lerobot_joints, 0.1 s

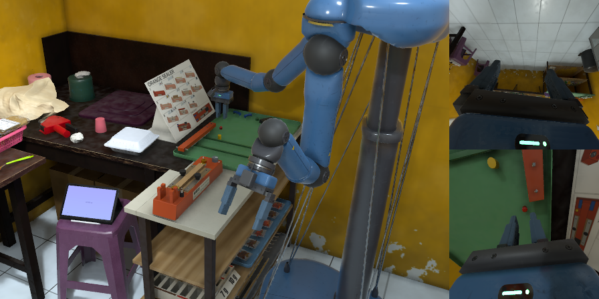R joints 33 36 55 0 -91 68, 553 -519 77, 1 0 -100, 98 -18 1, 26. L joints 66 -7 145 0 -104 0, 227 543 264, 23 51 -83, -91 41 0, 94. Torso joints 688. Base. Camera 35 1485 932, 22 -87 -45, -97 -25 2
{"right_j1.pos": 32.8, "right_j2.pos": 35.8, "right_j3.pos": 55.5, "right_j4.pos": 0.3, "right_j5.pos": -91.0, "right_j6.pos": 67.8, "right_grip.pos": 28, "left_j1.pos": 65.9, "left_j2.pos": -6.9, "left_j3.pos": 144.9, "left_j4.pos": 0.1, "left_j5.pos": -103.6, "left_j6.pos": 0.2, "left_grip.pos": 100, "t1.pos": 688.2, "forward.pos": 0.0, "left.pos": 0.0, "turn_left.pos": 0.0}

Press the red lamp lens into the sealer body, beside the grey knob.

{"right_j1.pos": 32.8, "right_j2.pos": 35.6, "right_j3.pos": 56.3, "right_j4.pos": 0.3, "right_j5.pos": -91.5, "right_j6.pos": 67.8, "right_grip.pos": 28, "left_j1.pos": 66.0, "left_j2.pos": -6.7, "left_j3.pos": 145.2, "left_j4.pos": 0.2, "left_j5.pos": -104.0, "left_j6.pos": 0.1, "left_grip.pos": 100, "t1.pos": 680.0, "forward.pos": 0.0, "left.pos": -0.1, "turn_left.pos": 0.0}
